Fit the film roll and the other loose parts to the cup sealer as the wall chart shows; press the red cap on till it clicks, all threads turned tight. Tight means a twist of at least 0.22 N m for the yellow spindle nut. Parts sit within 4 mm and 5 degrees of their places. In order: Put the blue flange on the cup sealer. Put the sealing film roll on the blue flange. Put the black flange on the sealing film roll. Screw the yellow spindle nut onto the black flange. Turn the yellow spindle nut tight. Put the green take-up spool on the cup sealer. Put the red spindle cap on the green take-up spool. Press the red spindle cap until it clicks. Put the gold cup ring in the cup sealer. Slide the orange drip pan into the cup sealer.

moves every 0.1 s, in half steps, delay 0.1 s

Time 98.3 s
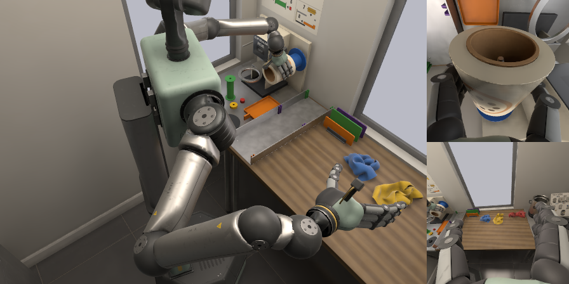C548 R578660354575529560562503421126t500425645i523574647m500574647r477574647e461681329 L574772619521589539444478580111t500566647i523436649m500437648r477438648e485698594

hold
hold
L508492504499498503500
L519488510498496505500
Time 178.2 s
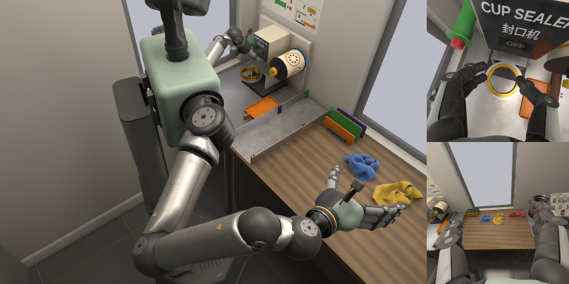C548 R577660353575529560562503421126t500425645i523574647m500574647r477574647e461681329 L536769638534581548574508434046t500540645i523476647m500476647r477398629e457747548

L524554430497496497500t500488500i500504500m500504500e443502495
L515552429497496497500t500488500
L508552425499494496500t500494500
L501550423499494496500t500493498i500506498m500507498r500502502
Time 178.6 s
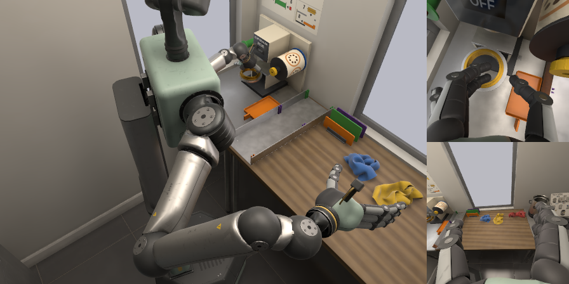C548 R577660353575529560562503421126t500425645i523574647m500574647r477574647e461681329 L541782623533581548577506437029t500527645i523481647m500480647r477398629e445747548

L492550422497496499500t500498500i500500499m500501500r500500501
L484546425497496499500t500495500i500499500m500499500
L477546421497496499500t500494498i500502499m500502499r500501501e445484511
L469542424499496498500t500499500i500499501m500498500r500500499
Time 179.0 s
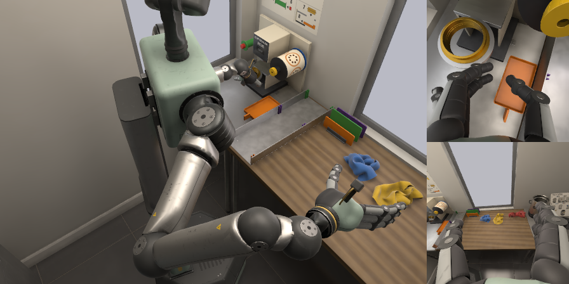C548 R577660353575529560562503421126t500425645i523574647m500574647r477574647e461681329 L540792605533581548580504440023t500523645i523482646m500482646r477398629e434744549

L463540426499496498500t500499500i500500501m500499500r500500499
L461540425497496497500i500498501m500498501
L459538425r500499500
L460536429499496498500r500499500e479484520
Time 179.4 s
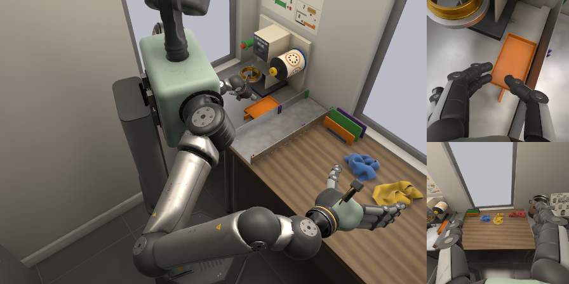C548 R577660353575529560562503421126t500425645i523574647m500574647r477574647e461681329 L532801589533581548581502442022t500521645i523482647m500482646r477398629e424740551

L461538431e490488519
L466532440500496500500e496496506
L473526452e498502494
L483516470r500498498e498502494
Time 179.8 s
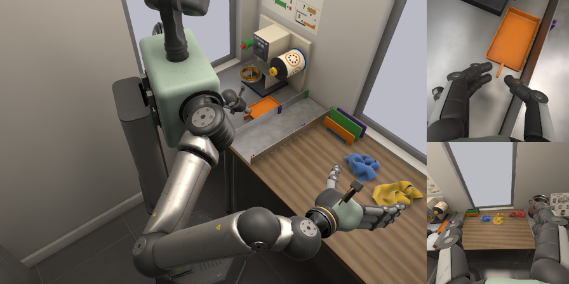C548 R577660353575529560562503421126t500425645i523574647m500574647r477574647e461681329 L524808574532581549583501444022t500521645i523481647m500481647r477399631e423739553

L492506488e499500498
Le498500501
hold
hold
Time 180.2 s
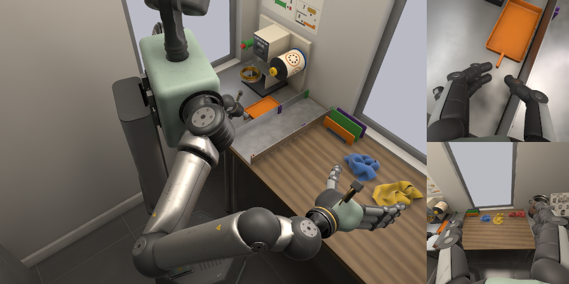C548 R577660353575529560562503421126t500425645i523574647m500574647r477574647e461681329 L522810571532581549583501444022t500521645i523481647m500481647r477399631e423739553

hold
hold
L500500500499500498500
L505510509
L512528521
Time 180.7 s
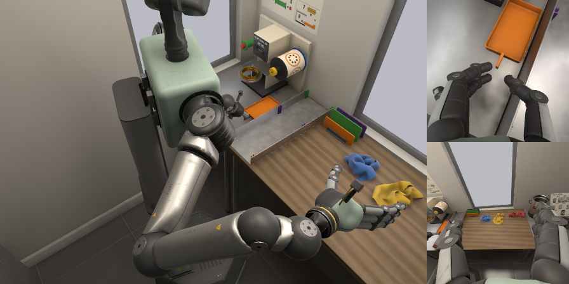C548 R577660353575529560562503421126t500425645i523574647m500574647r477574647e461681329 L523811572532581549583501444022t500521645i523481647m500481647r477399631e423739552

L520542531498502501500
L522548533
L519544529t500497500i500504500m500504500r500498498e523510492
L516540526t500496500i500505500m500505500e522508496
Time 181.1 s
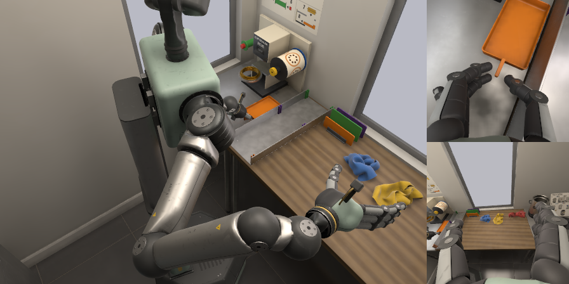C548 R577660353575529560562503421126t500425645i523574647m500574647r477574647e461681329 L527820578532581548583501444021t500520645i523482647m500482647r477399631e426742549

L511528519t500496500i500505500m500506500
L503512508t500496501i500506500m500506500r500498498
L499502503t500496501i500505500m500506500
Lt500495500i500506500m500506500
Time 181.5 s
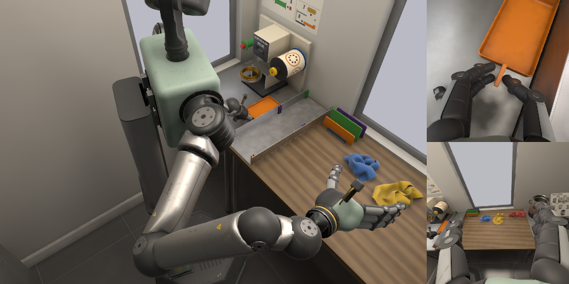C548 R577660353575529560562503421126t500425645i523574647m500574647r477574647e461681329 L529824581532581548583501444009t500516645i523488647m500489647r477400631e429743549

Lt500494500i500506500m500506500
Lt500499500i500506500m500501500
Lt500493497i500504498m500506497r500498498
Lt500483492i500510494m500515493r500501501
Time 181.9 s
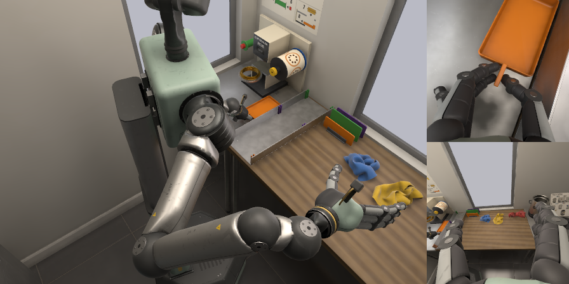C548 R577660353575529560562503421126t500425645i523574647m500574647r477574647e461681329 L529824581533581548582501443006t500514646i523495647m500490648r477400631e429743549

Lt500474485i500517490m500523488r500504503
Lt500473484i500517490m500525487r500506505
L498492501m500526486r500507505
L498478501r500507505
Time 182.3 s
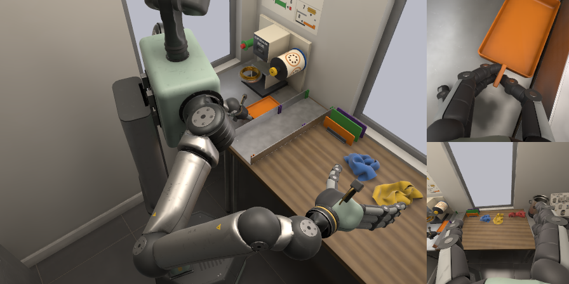C548 R577660353575529560562503421126t500425645i523574647m500574647r477574647e461681329 L529824581532581548583500444003t500511644i523498644m500491647r477406636e428743549

L491462503r500506504
L478448504r500506504
L455450505e450472522
L425468509502500499500i500515492r500504502e431460520
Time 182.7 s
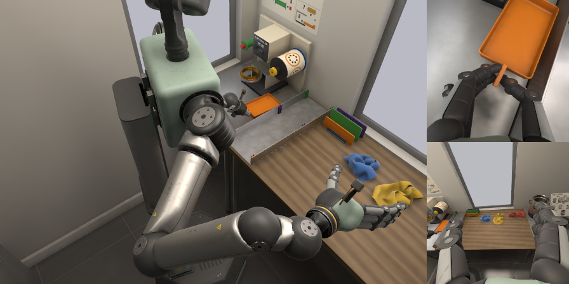C548 R577660353575529560562503421126t500425645i523574647m500574647r477574647e461681329 L524814581532582548582501443003t500511644i523498644m500491647r477413641e421739552

L408484522e420454513
L410494538m500527485r500502501e424452508
L421500560r500504502e436452510
L434502576e452454515
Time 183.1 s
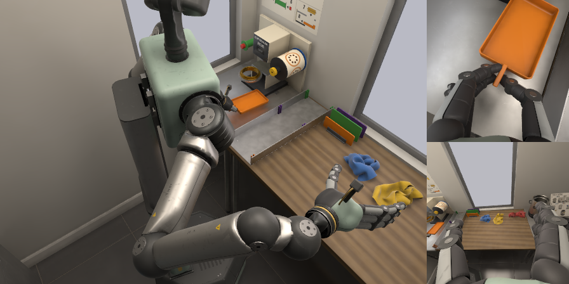C548 R577660353575529560562503421126t500425645i523574647m500574647r477574647e461681329 L505812589532581549582501443003t500511644i523498645m500491647r477416643e405729554

L447502578
L456500573r500503501e475480494
L462500560e481494483
L471500544
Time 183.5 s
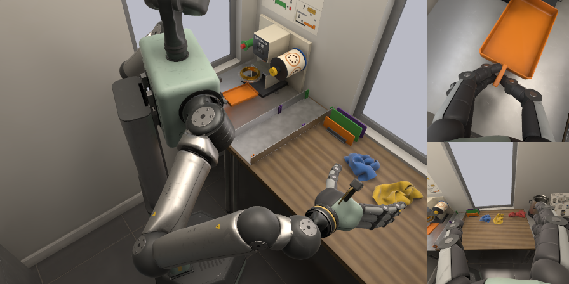C548 R577660353575529560562503421126t500425645i523574647m500574647r477574647e461681329 L495812604532581548582501443003t500511644i523498645m500491647r477421645e399724554

L482500528t500475486r500502501
hold
hold
hold
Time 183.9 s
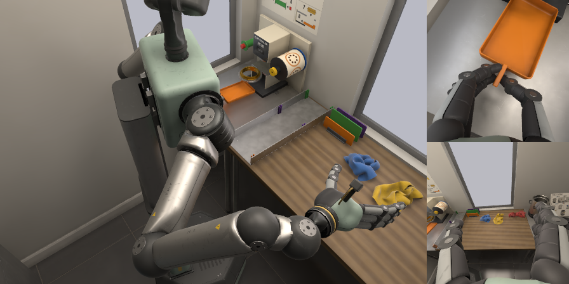C548 R577660353575529560562503421126t500425645i523574647m500574647r477574647e461681329 L493812608532581548582501443003t500511644i523498645m500491647r477422645e399723554

L500498500
hold
L501498502
L503498501
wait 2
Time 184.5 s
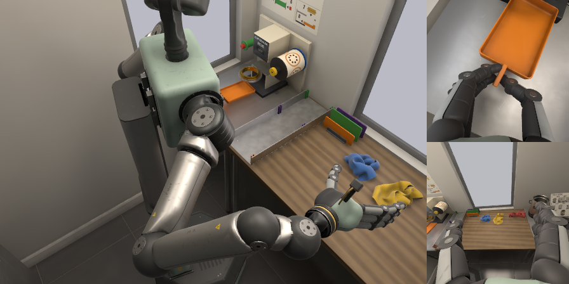C548 R577660353575529560562503421126t500425645i523574647m500574647r477574647e461681329 L493812608532581549582501443003t500511644i523498645m500491647r477423645e399723554

hold
L495506517500506494500i500514492m500528484e496504489
L492512532500510489500e496506482
L496516542500512487500e505506496
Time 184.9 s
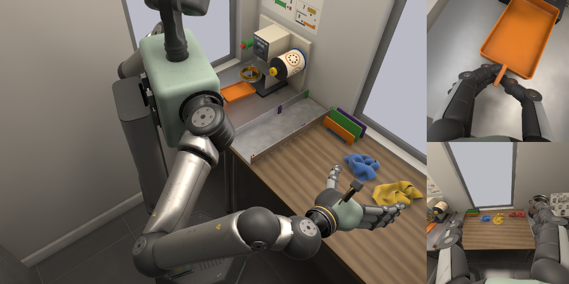C548 R577660353575529560562503421126t500425645i523574647m500574647r477574647e461681329 L492814611537580547580498440002t500511644i523498645m500491647r477423645e398724552

L512516547500512489500
L530516543500506494500
L544512535
L541508526
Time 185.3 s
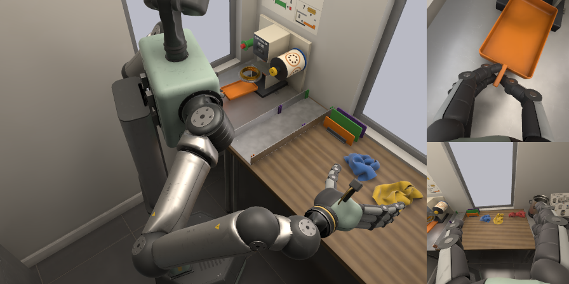C548 R577660353575529560562503421126t500425645i523574647m500574647r477574647e461681329 L497817619543578545577494436002t500511644i523498645m500491647r477423645e402726555

L531504521
L519504519
L512502517
L510502516
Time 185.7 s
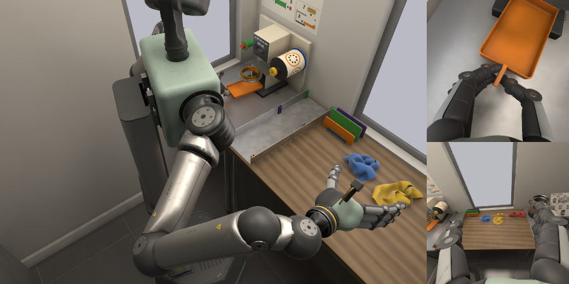C548 R577660353575529560562503421126t500425645i523574647m500574647r477574647e461681329 L503818624543578545577494437002t500511644i523498645m500491647r477423645e410730558

L512500515e514500514
L519500510500498500500
L527500505500494500500
L537502496499488498500
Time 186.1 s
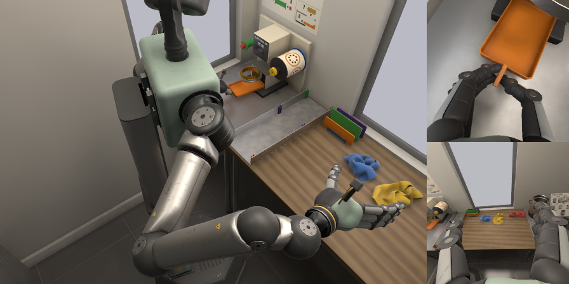C548 R577660353575529560562503421126t500425645i523574647m500574647r477574647e461681329 L507819627542579545578494438003t500511644i523498645m500491647r477423645e414731560

L543500489499484498500
L547500490502484499500
L552500497502484499500e547524496
L553502513
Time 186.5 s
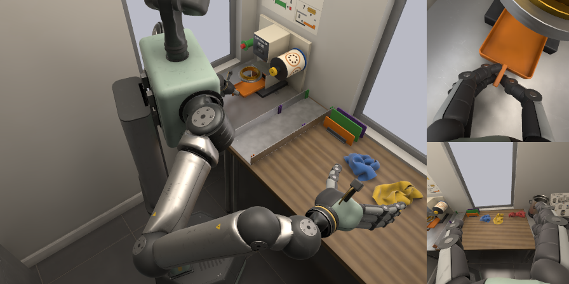C548 R577660353575529560562503421126t500425645i523574647m500574647r477574647e461681329 L517819625537578550585494448002t500511644i523498645m500491647r477423645e423737558

L551500531
L545500531i500513493m500529483
L536498525
L520498514
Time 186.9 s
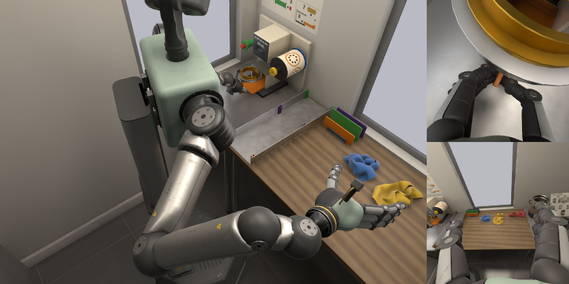C548 R577660354575529560562503421126t500425645i523574647m500574647r477574647e461681329 L527819631536578551586494449002t500511644i523498645m500491647r477423645e434739561

hold
hold
hold
hold
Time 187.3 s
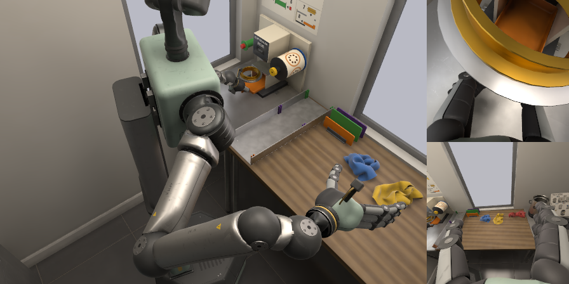C548 R577660353575529560562503421126t500425645i523574647m500574647r477574647e461681329 L528819632536578551586494449002t500511644i523498645m500491647r477423645e435739561

hold
L498500501
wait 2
Lt500481491i500510495m500523488
L498500501501498502500t500493498i500503499m500508497
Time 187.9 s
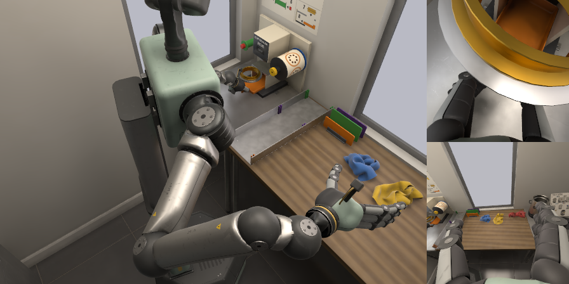C548 R577660353575529560562503421126t500425645i523574647m500574647r477574647e461681329 L528819632536578551586494449003t500511644i523498645m500491647r477423645e435739561

Lt500501500i500499500m500499500
hold
Li500499499
L496500499502500499500t500500499m500500499
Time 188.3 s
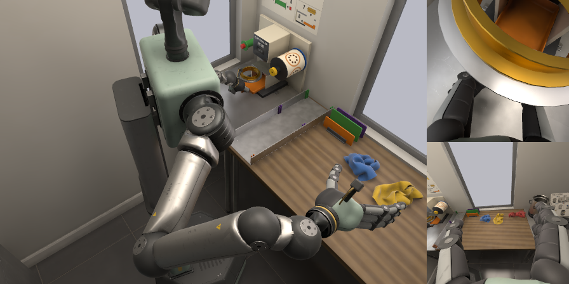C548 R577660353575529560562503421126t500425645i523574647m500574647r477574647e461681329 L528819632535578551586495449007t500513645i523496645m500488648r477423645e435739561

L490500495506500498500t500502499i500497499m500498499
L483500489511500496500t500507500i500490501m500493499r500492496
L476500481517500494500t500511500i500486501m500490499r500486492e465496491
L469498477523500492500t500508501i500489502m500494500r500486492e461496486
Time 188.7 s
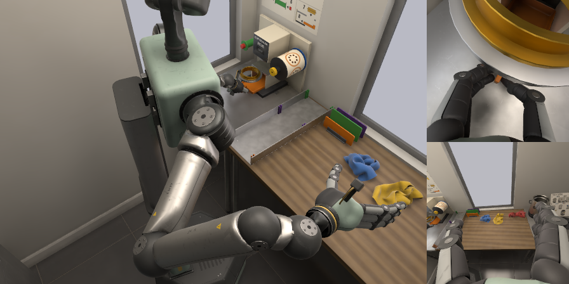C548 R577660353575529560562503421126t500425645i523574647m500574647r477574647e461681329 L525819630537573557586496449018t500518644i523488645m500483646r477416642e431739559

L464498481526498491500t500503500m500498500r500487491e466498480
L464498489526498489500t500499500i500497501r500489492
L472498504521498493500r500491493
L480500516515498495500r500494495
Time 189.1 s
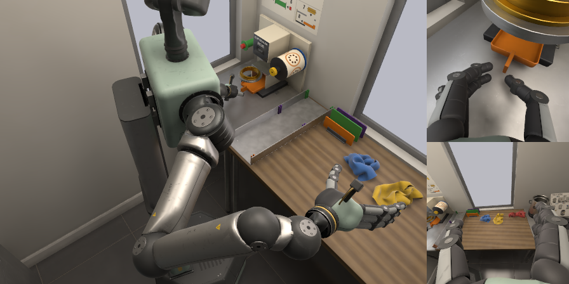C548 R577660353575529560562503421126t500425645i523574647m500574647r477574647e461681329 L518819628541560569586500449023t500521645i523482646m500481646r477401632e425739556

L502500523509500497500r500496497
L521500524
L536500525
L536500525
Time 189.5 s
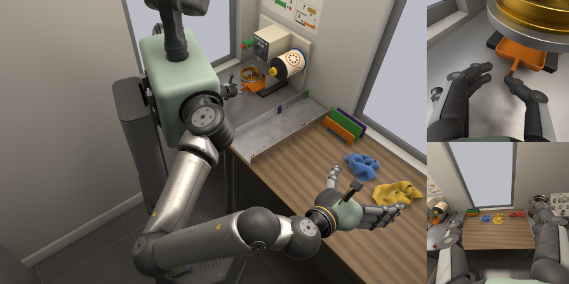C548 R577660353575529560562503421126t500425645i523574647m500574647r477574647e461681329 L521819633542556572586501449022t500520644i523481646m500481646r477397629e430740556

L533498522
L526498519
L521500516
L515500512e519498510
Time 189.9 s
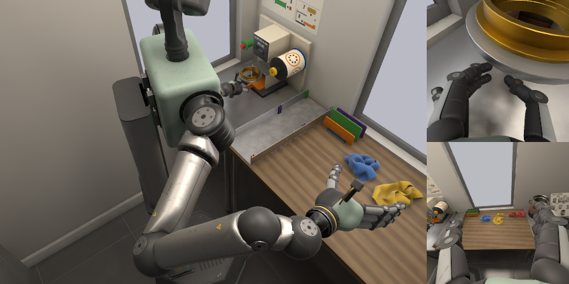C548 R577660353575529560562503421126t500425645i523574647m500574647r477574647e461681329 L528819637541556572586501449022t500520644i523481646m500481646r477397629e436741558

L509500507
Lt500501501
hold
L501498502t500503501
L497498499t500503501
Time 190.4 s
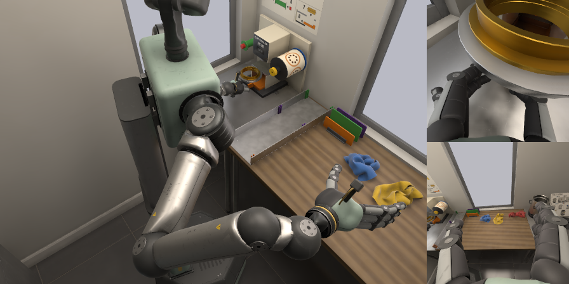C548 R577660353575529560562503421126t500425645i523574647m500574647r477574647e461681329 L528819637542556572586501449021t500519644i523481646m500481646r477397629e438741559

L478496486
L456492471t500505501i500498500m500499500
L431482454t500506500i500494500m500495500
L420470448t500508500i500491500m500492500e408474486
